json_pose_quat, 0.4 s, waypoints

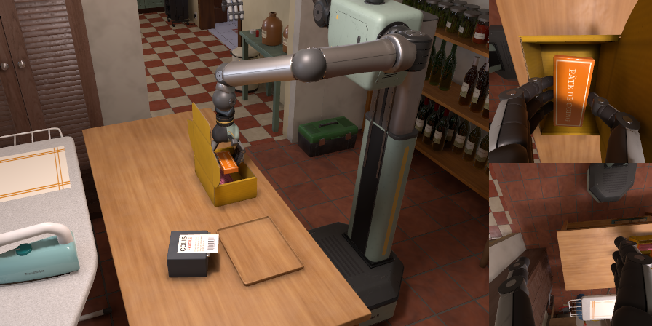R 381 -521 471, 0 0 -100, 0 100 0, 126, tips 0 -75 145, 23 74 147, 0 74 147, -23 74 147. L 605 35 126, -1 0 -100, 100 -7 -1, 47, tips 0 33 145, 23 -32 147, 0 -32 147, -23 -32 147. Base. Camera 1057 1325 998, -31 -78 -54, -93 37 0
{"right": {"position": [0.381, -0.521, 0.471], "rotation": [0.001, 0.000, -1.000, -0.001], "gripper": 0.126, "thumb": [0.000, -0.075, 0.145], "index": [0.023, 0.074, 0.147], "middle": [0.000, 0.074, 0.147], "ring": [-0.023, 0.074, 0.147]}, "left": {"position": [0.605, 0.035, 0.126], "rotation": [0.003, -0.733, -0.680, 0.005], "gripper": 0.047, "thumb": [0.000, 0.033, 0.145], "index": [0.023, -0.032, 0.147], "middle": [0.000, -0.032, 0.147], "ring": [-0.023, -0.032, 0.147]}, "base": [0.000, 0.000, 0.000]}

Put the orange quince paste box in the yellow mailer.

{"right": {"position": [0.381, -0.520, 0.471], "rotation": [0.000, 0.000, -1.000, -0.001]}, "left": {"position": [0.606, 0.005, 0.126], "rotation": [0.002, -0.707, -0.707, 0.003], "gripper": 0.033, "thumb": [0.000, 0.025, 0.143], "index": [0.023, -0.028, 0.145], "middle": [0.000, -0.027, 0.146], "ring": [-0.023, -0.028, 0.146]}}
